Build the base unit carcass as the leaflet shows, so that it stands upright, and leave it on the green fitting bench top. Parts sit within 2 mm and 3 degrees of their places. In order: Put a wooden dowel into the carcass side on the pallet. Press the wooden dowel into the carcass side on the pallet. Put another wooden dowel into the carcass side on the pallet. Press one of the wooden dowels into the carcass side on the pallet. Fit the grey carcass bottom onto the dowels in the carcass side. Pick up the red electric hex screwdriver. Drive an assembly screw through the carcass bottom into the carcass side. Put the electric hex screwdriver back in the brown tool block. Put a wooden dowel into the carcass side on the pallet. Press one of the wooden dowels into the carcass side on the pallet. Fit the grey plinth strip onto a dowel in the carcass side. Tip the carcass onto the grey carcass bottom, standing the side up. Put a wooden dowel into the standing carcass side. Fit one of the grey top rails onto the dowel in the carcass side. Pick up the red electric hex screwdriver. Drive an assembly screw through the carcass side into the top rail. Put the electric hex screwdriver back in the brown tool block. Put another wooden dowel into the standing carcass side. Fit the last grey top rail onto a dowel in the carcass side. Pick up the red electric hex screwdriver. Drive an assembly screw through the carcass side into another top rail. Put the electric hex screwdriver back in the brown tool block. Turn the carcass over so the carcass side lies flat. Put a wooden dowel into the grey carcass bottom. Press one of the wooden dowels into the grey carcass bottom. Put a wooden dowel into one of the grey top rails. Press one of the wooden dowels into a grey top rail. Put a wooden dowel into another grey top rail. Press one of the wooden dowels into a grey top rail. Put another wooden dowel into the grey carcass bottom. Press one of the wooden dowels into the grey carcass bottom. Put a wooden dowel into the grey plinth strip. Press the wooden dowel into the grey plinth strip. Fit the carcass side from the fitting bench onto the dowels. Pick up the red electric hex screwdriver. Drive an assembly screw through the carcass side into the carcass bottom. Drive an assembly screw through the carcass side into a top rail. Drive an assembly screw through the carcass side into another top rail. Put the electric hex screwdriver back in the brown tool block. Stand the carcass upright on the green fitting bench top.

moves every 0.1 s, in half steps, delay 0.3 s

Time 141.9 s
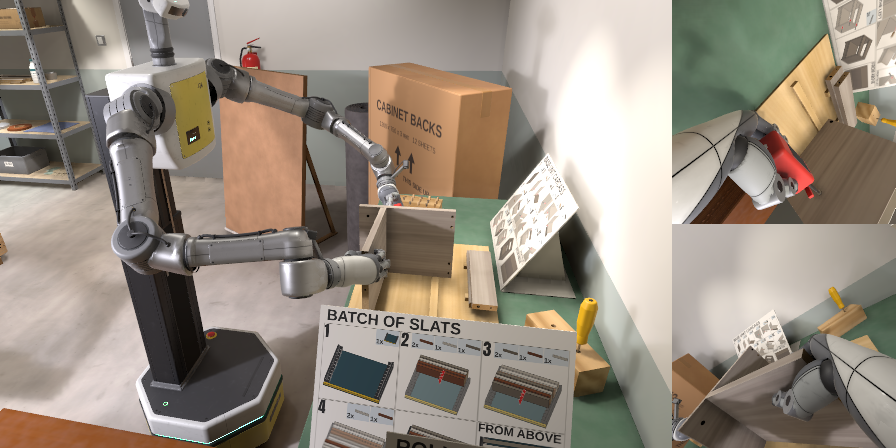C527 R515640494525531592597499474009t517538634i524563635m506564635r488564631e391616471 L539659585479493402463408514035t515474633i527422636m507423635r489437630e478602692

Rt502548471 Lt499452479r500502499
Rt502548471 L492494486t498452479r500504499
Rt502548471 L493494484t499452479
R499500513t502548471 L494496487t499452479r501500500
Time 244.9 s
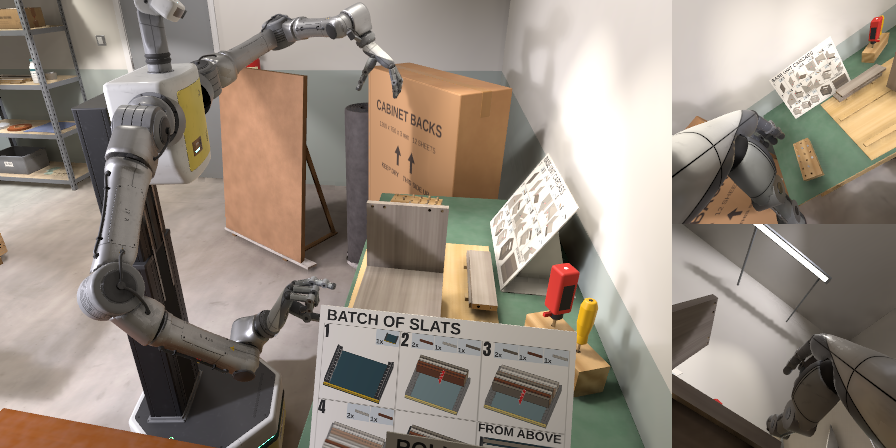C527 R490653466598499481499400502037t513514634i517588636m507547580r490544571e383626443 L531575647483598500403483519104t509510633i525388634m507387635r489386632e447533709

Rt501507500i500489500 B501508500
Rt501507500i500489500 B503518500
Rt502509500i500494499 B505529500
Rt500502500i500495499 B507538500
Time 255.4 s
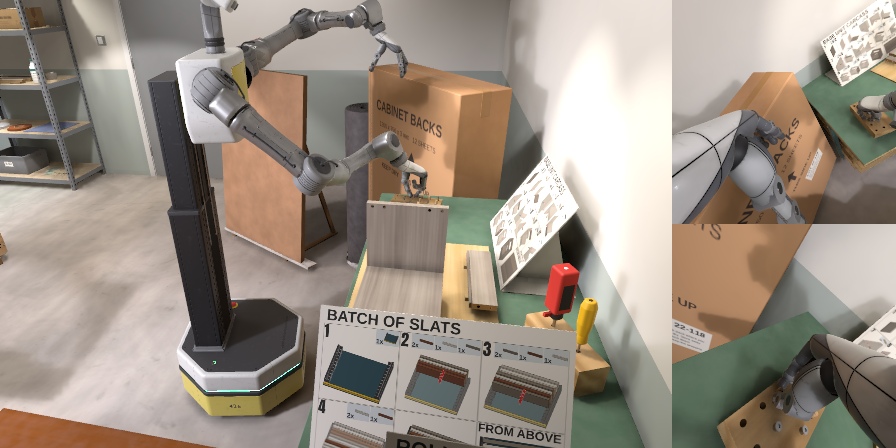C527 R566672657501600500599499511000t517539633i517563634m507548574r489544566e477625591 L547575737483598500403483519104t509510633i525388634m507387635r489386632e464533799

Rt500503500m500500497
Rt500503500r500501498
Rt500503500
Rt500503499
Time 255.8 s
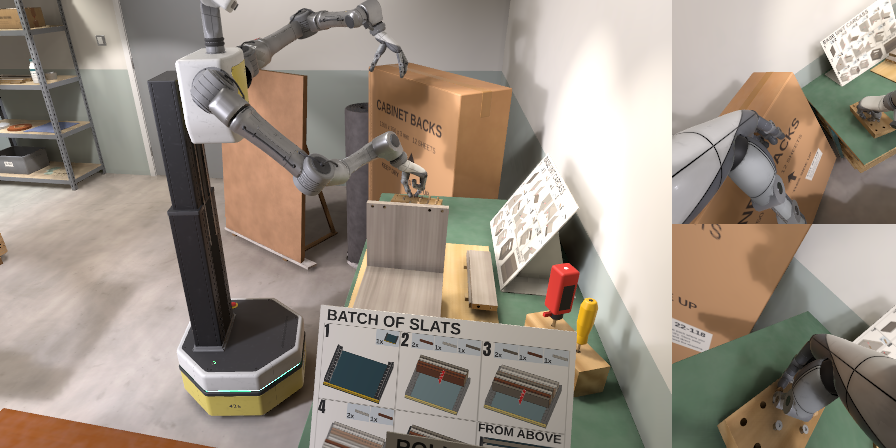C527 R566672657500600500599500511000t517540633i518562634m507548571r489545563e477625591 L548575737483598500403483519104t509510633i525388634m507387635r489386632e464533799

Rt500503499i500497500
Rt500503499
Rt500503499
Rt500504499
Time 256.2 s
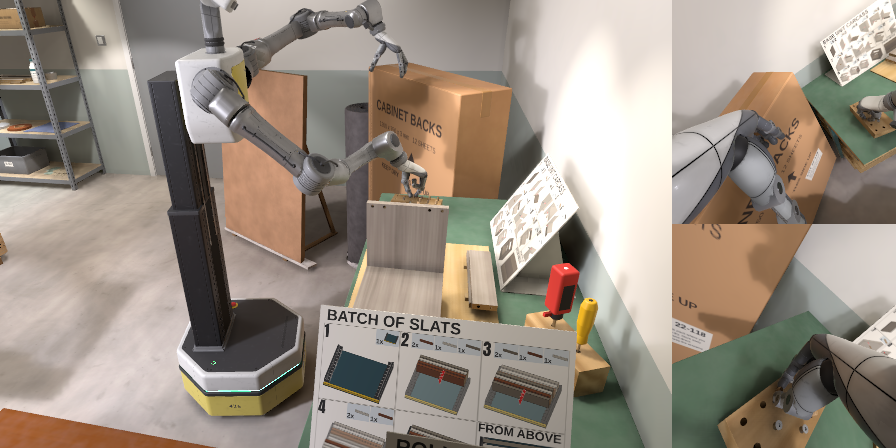C527 R566672657500600500599500511000t517541633i518562634m507548570r489546562e477625591 L548575737483598500403483519104t509510633i525388634m507387635r489386632e464533799

hold
R497500497
R497486497
R499472497
R499460497t500504499i500496499
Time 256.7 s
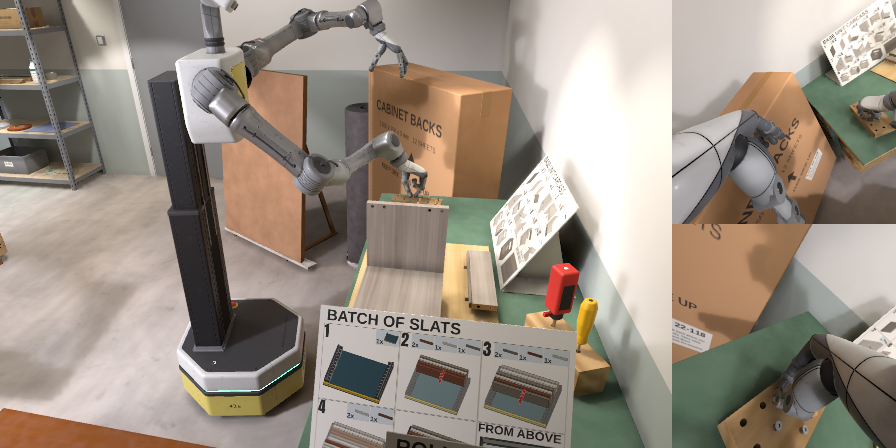C527 R566672657500600500599500511000t517540633i518561634m507548570r489546562e477625591 L548575737483598500403483519104t509510633i525388634m507387635r489386632e464533799

R496456488503504503500t500504499e511480487
R493454469510508508500t500504499e506480472
R494458450517512511500t500504499i501495498e497488463
R492466437522516515500t500504499e491492458
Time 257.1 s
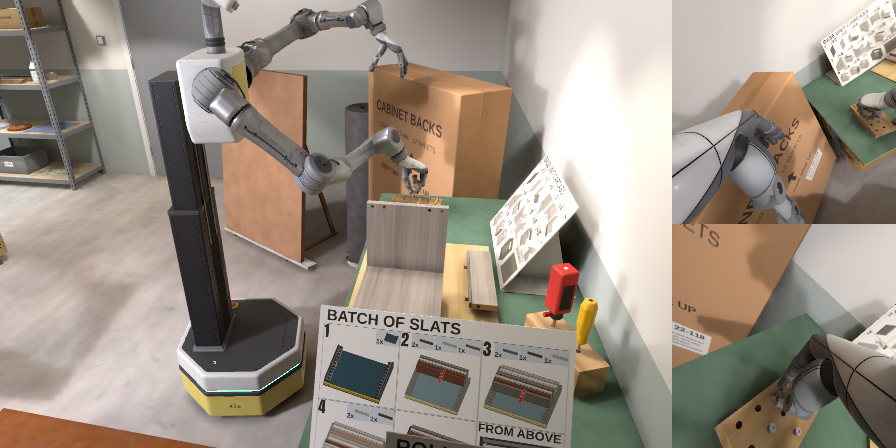C527 R566666656500600500599500510000t517541633i517562635m507548570r489546562e479622588 L548575737483598500403483519104t509510633i525388634m507387635r489386632e464533799

R492474439522516515500t500504499
R494480455517512511500t500505499
R495486474510506508500
R496494488
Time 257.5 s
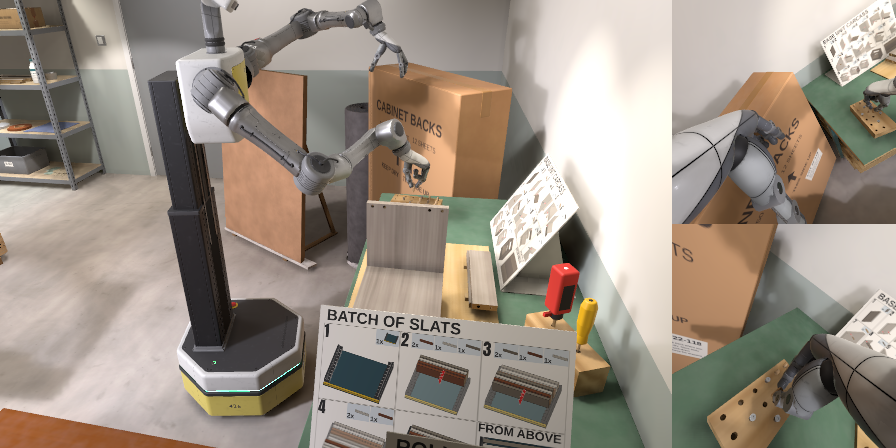C527 R565658646492599514600508501000t517541633i518561634m507548570r489546562e476621579 L548575737483598500403483519104t509510633i525388634m507387635r489386632e464533799

hold
hold
hold
hold
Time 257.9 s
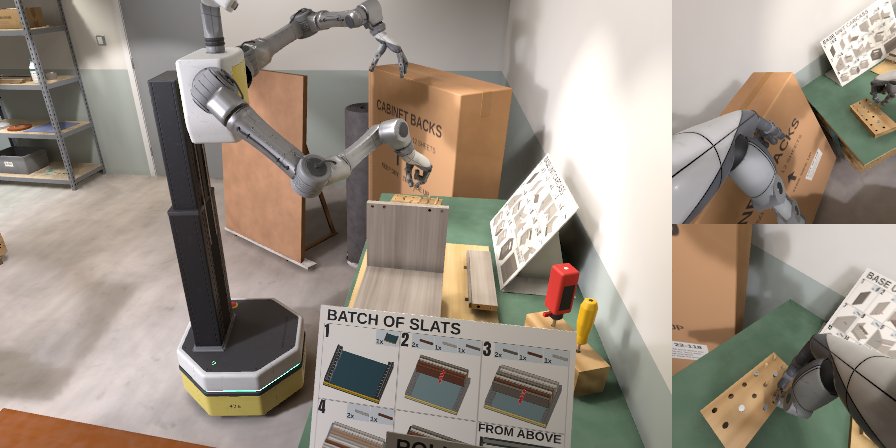C527 R564656641488597521599513497000t517541634i518561634m507548570r489546562e476620576 L548575737483598500403483519104t509510633i525388634m507387635r489386632e464533799

hold
B499493492
B498479477
B496464462
B495455451
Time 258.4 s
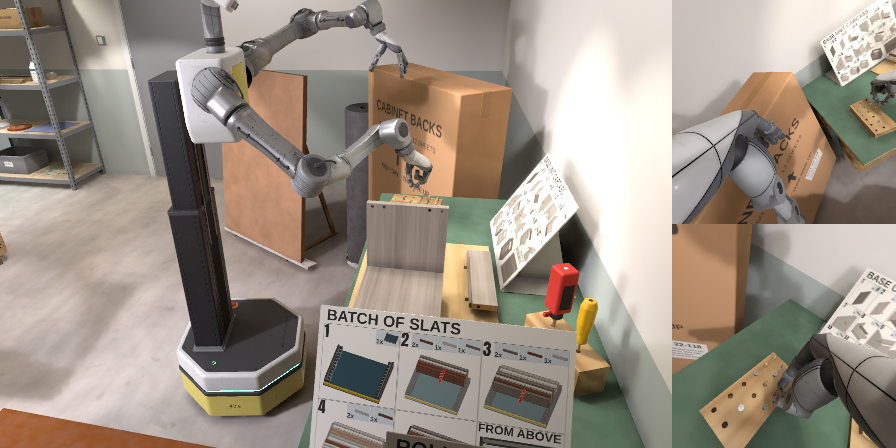C527 R564656639488597520599513496000t517541634i518561634m507548570r489546562e474620574 L548575735483598500404483520104t509510633i525388634m507387635r489386632e465533797

R496500483 B494453448
R496498499503500499500 B495459455
R496494516 B497471469
B499487486
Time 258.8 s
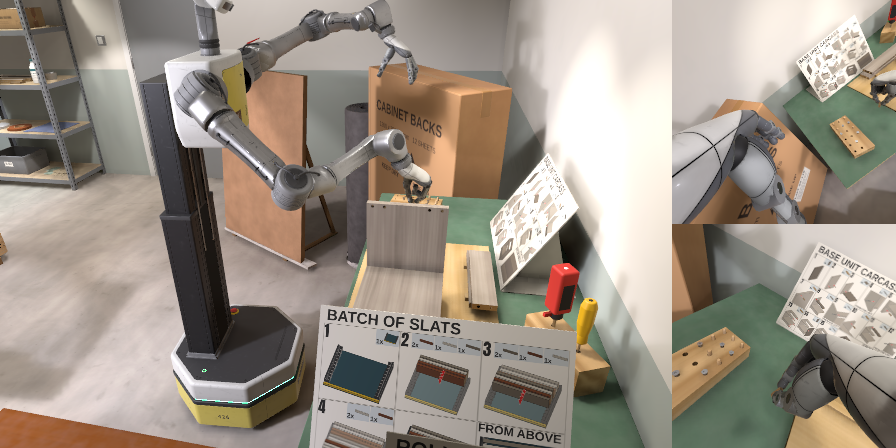C527 R555656594491597523598513483000t517541634i518561634m507548570r489546562e457620544 L553575691483598503407483533104t509510633i525388634m507387635r489386632e479532767

hold
hold
hold
hold
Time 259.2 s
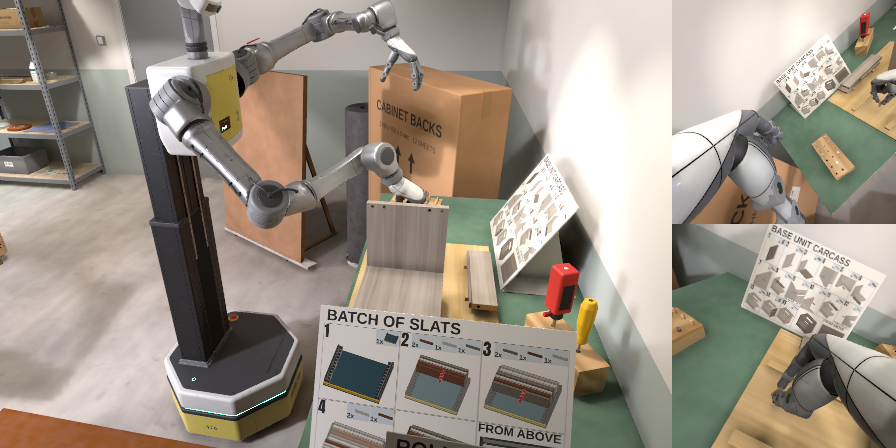C527 R549655579493597524597513478000t517541634i518561634m507548570r489546562e450620534 L552574676483598504409483538104t509510633i525388634m507387635r489386632e483533755

hold
hold
hold
hold
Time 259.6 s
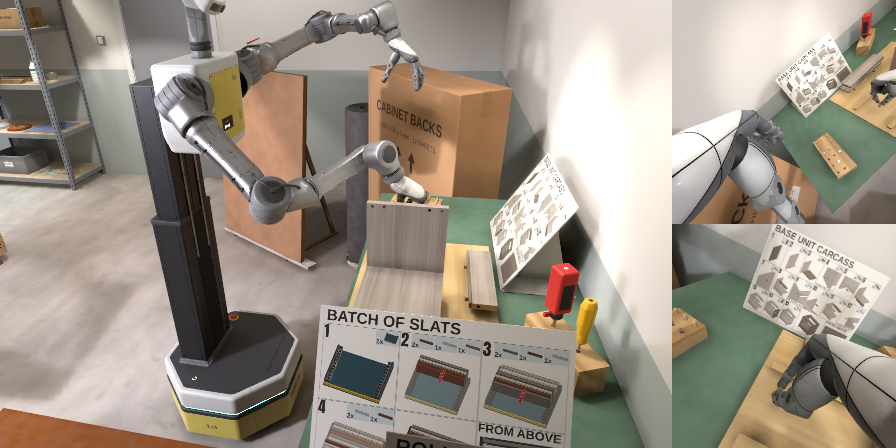C527 R550656579492597523597513477000t517541634i518561634m507548570r489546562e450620534 L553575675483598504409483538104t509510633i525388634m507387635r489386632e484533754

hold
R494478476507504503500
R490454449515510506500
R487438428521514508500
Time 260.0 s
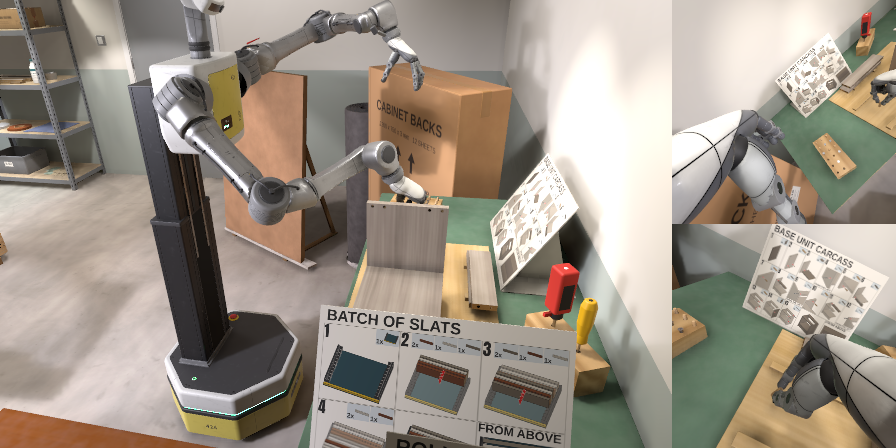C527 R550656580492597523597513478000t517541634i518561634m507548570r489546562e450620534 L553575677483598504409483538104t509510633i525388634m507387635r489386632e483533754

R484428419524514509500
R485422417526516510500
R485422417526516510500
R485424417525516512500
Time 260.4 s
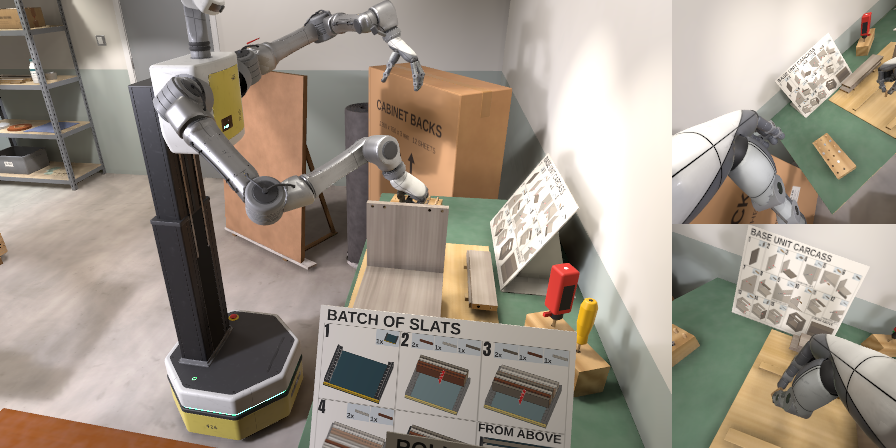C527 R548644566490592538593522471000t517541634i518561634m507548570r489546562e447616526 L553575676483598504409483538104t509510633i525388634m507387635r489386632e483533754

R486422415525516512500t500505498
R486422415526516510500t500505498
R485422417526516510500t500505498
R483424416525516512500t499505498i500496499
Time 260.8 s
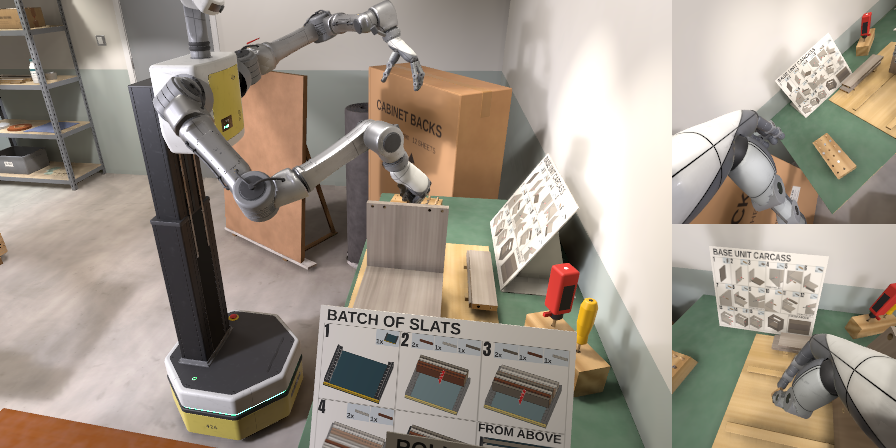C527 R545626549489582556587536465000t517541634i518561634m507548570r489546562e445608517 L553575676483598504409483538104t509510633i525388634m507387635r489386632e483533755

R482426418524516511500t499505499
R481430417528516511500t500505499
R477438416532518512500t500504499i501495499
R469462419533522515500t500505499
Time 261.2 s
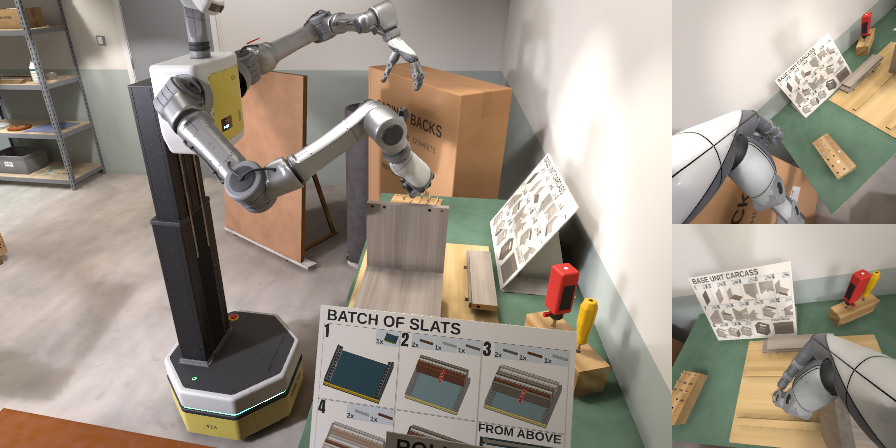C527 R542609531491568573579550463000t517541633i517562635m507548570r489546562e444598510 L553575676483598504409483538104t509510633i525388634m507387635r489386632e483533755

R464488428537524516500t499505498
R457516438538526517500t500505498i501494498
R453538450539524515500t500505498
R452554458539524515500t500505498
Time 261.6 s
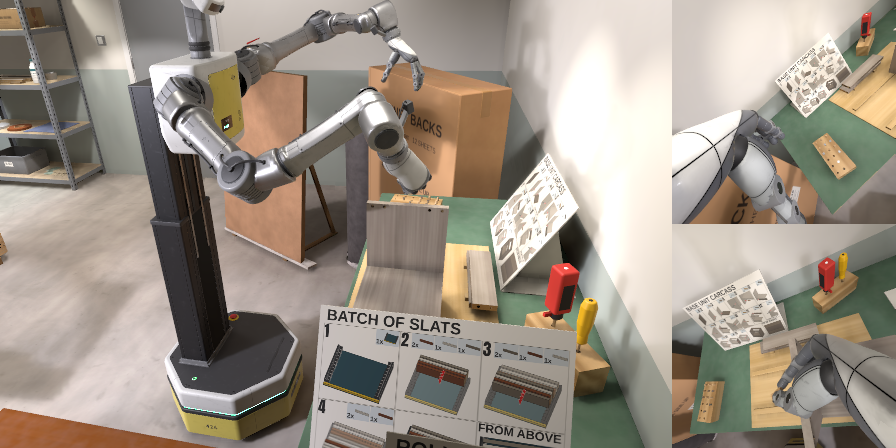C527 R537600514498546589566567467000t517541634i518562635m507548570r489546562e441592505 L553575676483598504409483538104t509510633i525388634m507387635r489386632e483533755

R450560463538526517500t499506499
R451562466537524516500t499506499
R455558472534522513500t499506499e458536497
R471542497526516510500t500506498
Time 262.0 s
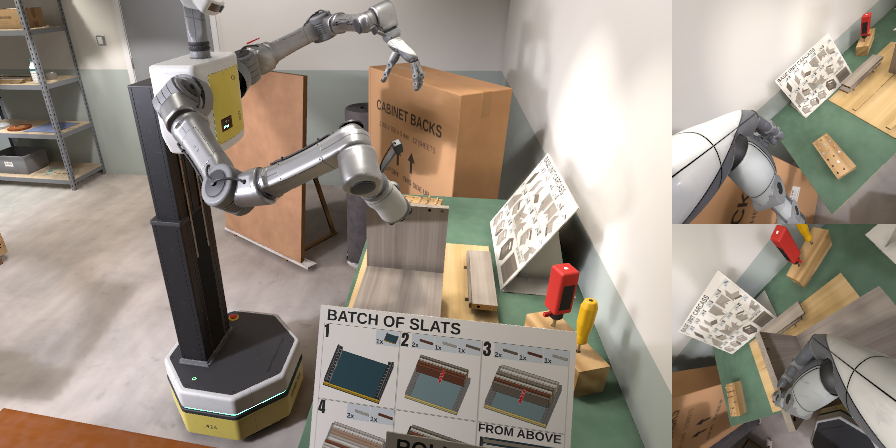C527 R527610504513518598551583478000t517541633i518561635m507548570r489546562e431601503 L553575676483598504409483538104t509510633i525388634m507387635r489386632e483533755

R487522523517510507500t500506498
R498510533t500506498
R502502533t499506498
R503498520t499505498
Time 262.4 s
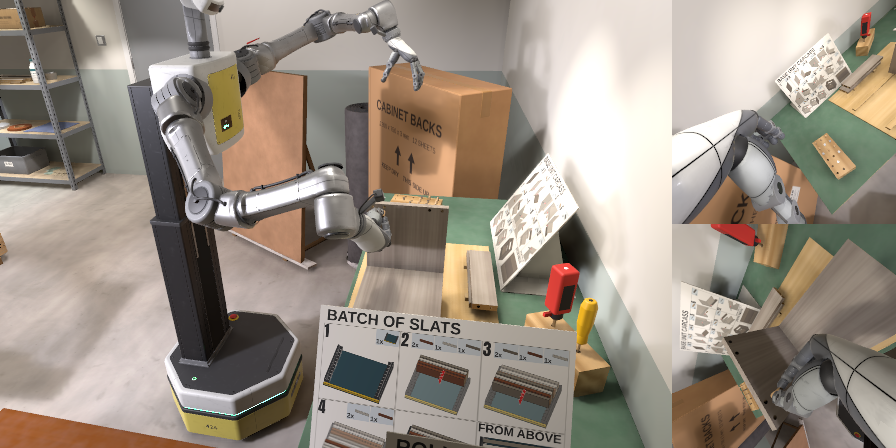C527 R522619502524499597542590490000t517541634i518561635m507548570r489546562e422610503 L553575676483598504409483538104t509510633i525388634m507387635r489386632e483533754

Rt499505498
Rt499506498
Rt499506498
Rt499506498
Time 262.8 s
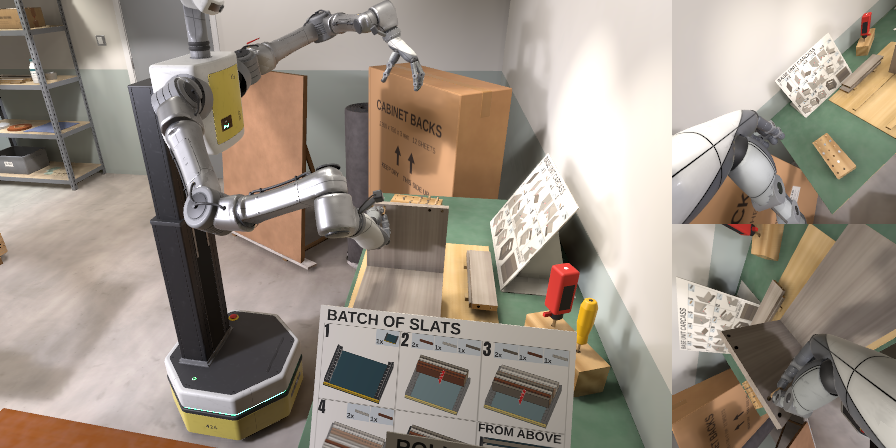C527 R523620506525499597542590490000t517541634i518561635m507548570r489546562e421612504 L553575676483598504409483538104t509510633i525388634m507387635r489386632e483533754

Rt499506498
R498496506t499506498
Rt499506498
Rt499506498
Rt499506498
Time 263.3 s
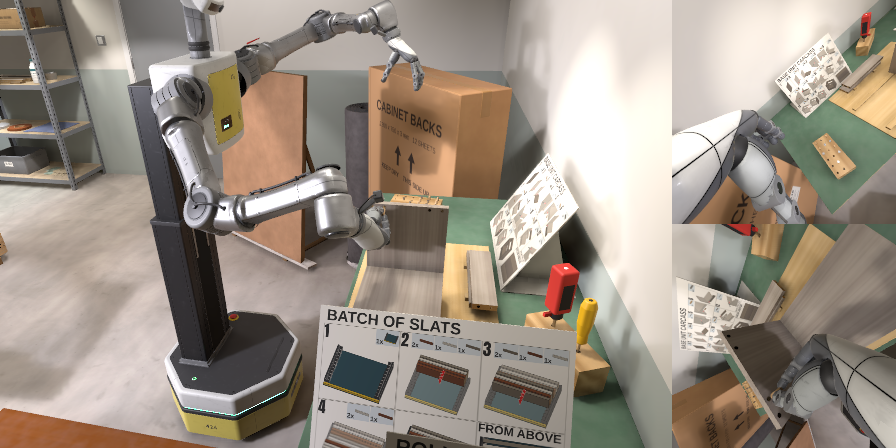C527 R522619506525499597542590490000t517541634i518561635m507548570r489546562e421612504 L553575676483598504409483538104t509510633i525388634m507387635r489386632e483533754

Rt499506498
Rt499505498
Rt499505498
R499498504502500501500t499506498
R498498506504500500500t499506499
R498498506505500498500t499506499
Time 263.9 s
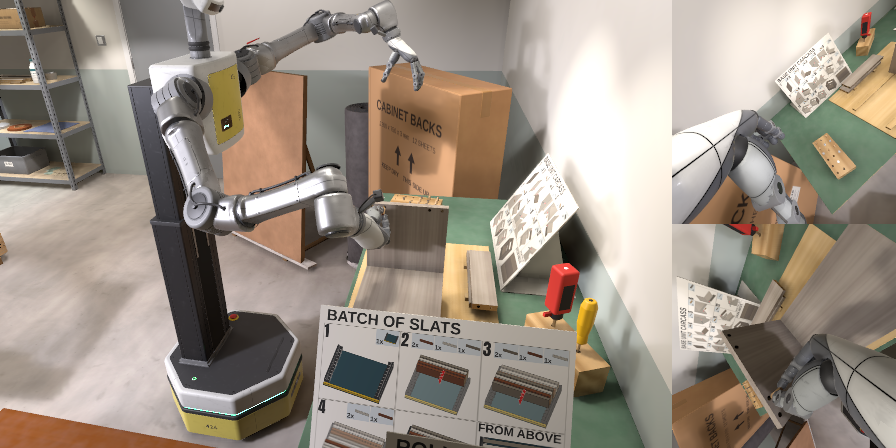C527 R522619507525499597542590490000t517541633i518561635m507548570r489546562e421612504 L553575676483598504409483538104t509510633i525388634m507387635r489386632e483533754

R499498504505500498500t499506498
R499498504t499506498
R497498503503500499500t499506498
R497498503t499506498
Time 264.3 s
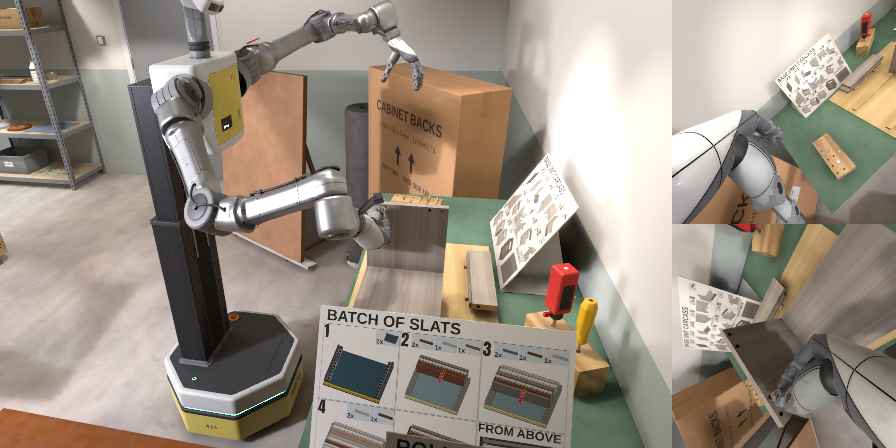C527 R523619507524495597543590494000t517541634i518561635m507548570r489546562e421613504 L553575676483598504409483538104t509510633i525388634m507387635r489386632e483533754

Rt499506498
Rt499506498
Rt499505498
Rt499505498
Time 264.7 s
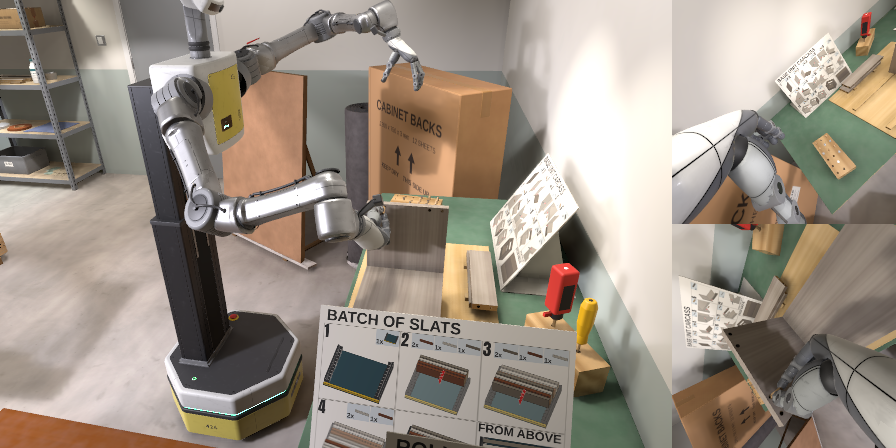C527 R523619507524494597543590495000t517541634i518561635m507548570r489546562e421613505 L553575676483598504409483538104t509510633i525388634m507387635r489386632e483533754

R497496503t499506498
R499496504t499506498
R499496504t499506499
R498496506t499506499
R498498506t499506498
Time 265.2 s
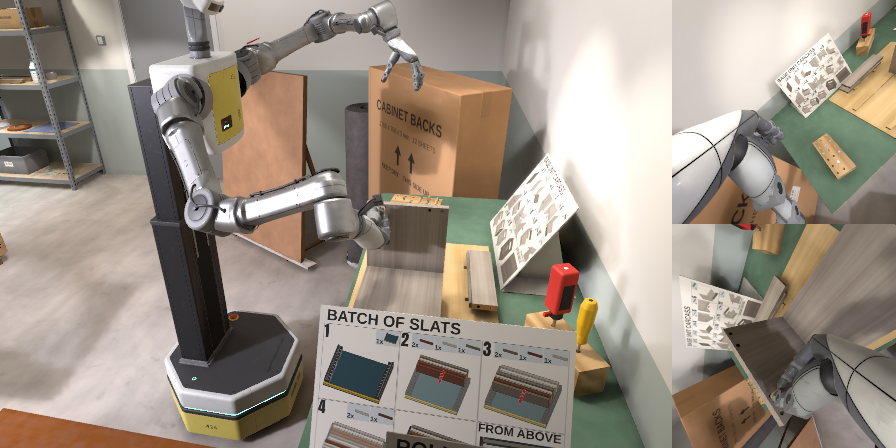C527 R523619508524494597543590495000t517541634i518561635m507548570r489546562e421613505 L553575676483598504409483538104t509510633i525388634m507387635r489386632e483533754

R500498506t499506498
Rt499506498
R498498506t499506498
R498498506t499506498
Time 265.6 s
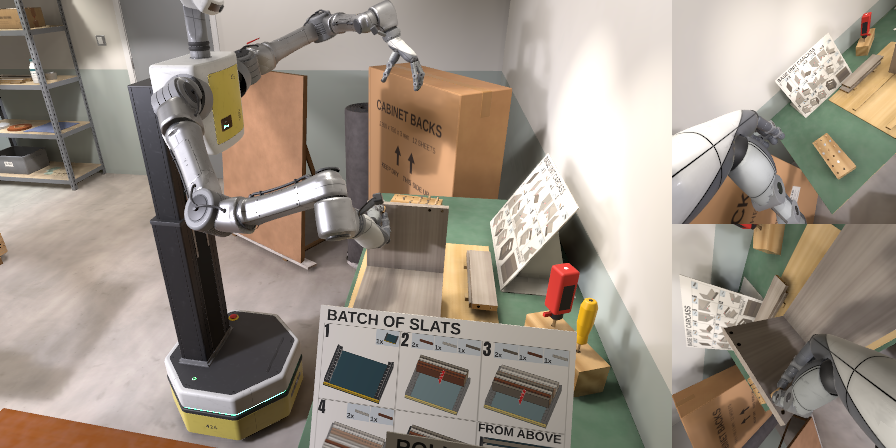C527 R523619508524494597543590495000t517541634i518561635m507548570r489546562e421614505 L553575676483598504409483538104t509510633i525388634m507387635r489386632e483533754

Rt499506498
Rt499506498
Rt499505498
Rt499505498
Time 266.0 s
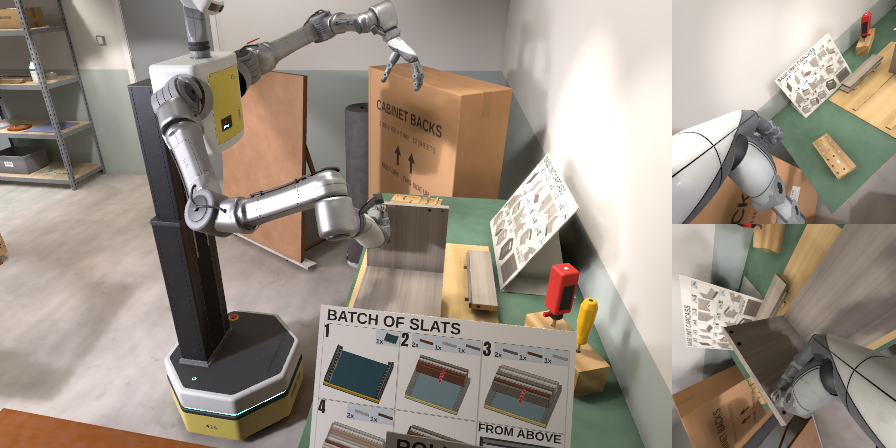C527 R523619509524494597543590495000t517541634i518561635m507548570r489546562e421614505 L553575676483598504409483538104t509510633i525388634m507387635r489386632e483533754

Rt499506498
R499496504t499506498
Rt499506498
R498498506t499506498
Rt499506498
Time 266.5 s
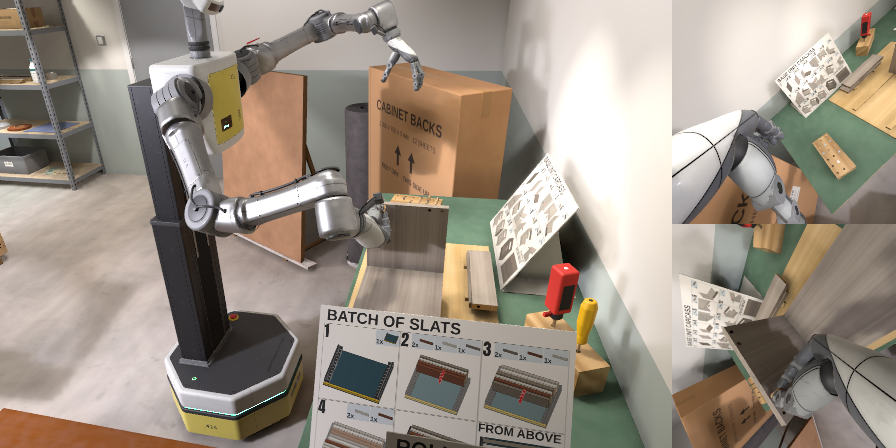C527 R523619509524494597543590495000t517541634i518561635m507548570r489546562e421614505 L553575676483598504409483538104t509510633i525388634m507387635r489386632e483533754

R499498508t499505499
Rt499505499
Rt499505499
Rt499506498
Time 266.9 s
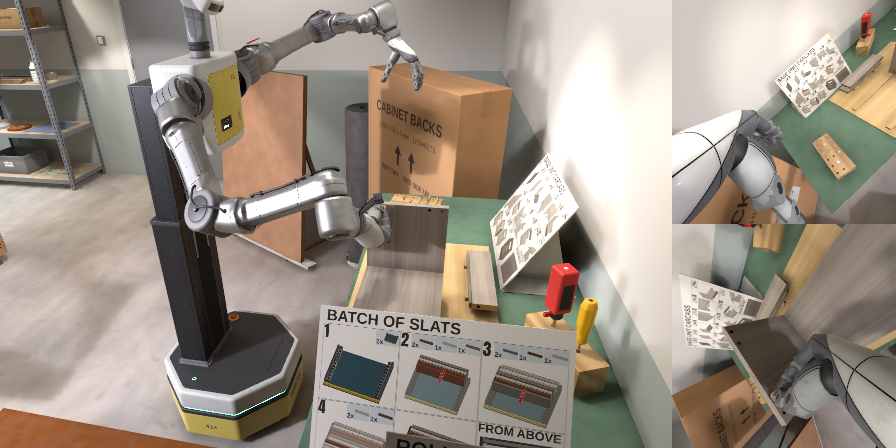C527 R523619509525494597543590495000t517541634i518561635m507548570r489546562e421614505 L553575676483598504409483538104t509510633i525388634m507387635r489386632e483533754

Rt499506498
Rt499506498
Rt499505498
R498496506t499505498
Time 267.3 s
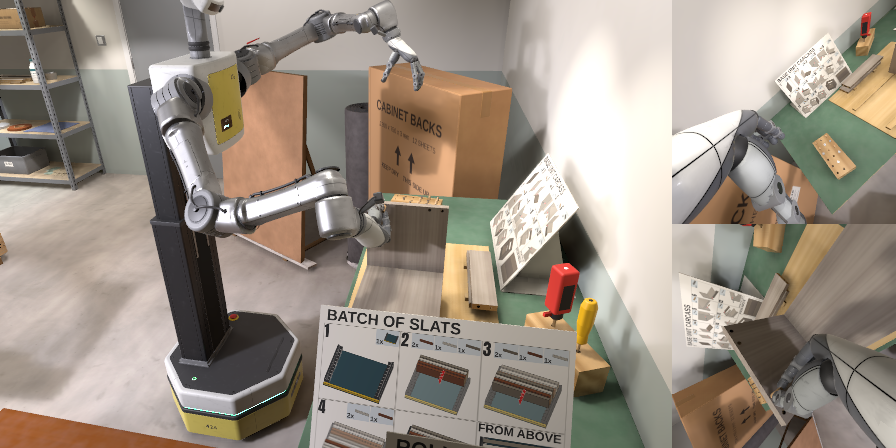C527 R523619510524494597543590495000t517541634i518561635m507548570r489546562e421614505 L553575676483598504409483538104t509510633i525388634m507387635r489386632e483533754

Rt499506498
R500498506t499506499
R499498508t499506499
Rt499506498
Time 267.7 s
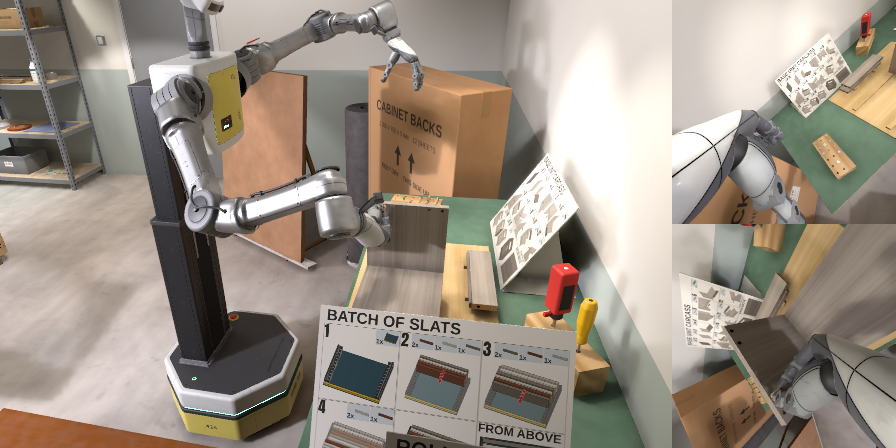C527 R523619510524494597543590495000t517541634i518561635m507548570r489546562e421614505 L553575676483598504409483538104t509510633i525388634m507387635r489386632e483533754

Rt499506498
Rt499506498
Rt499505498
Rt499505498
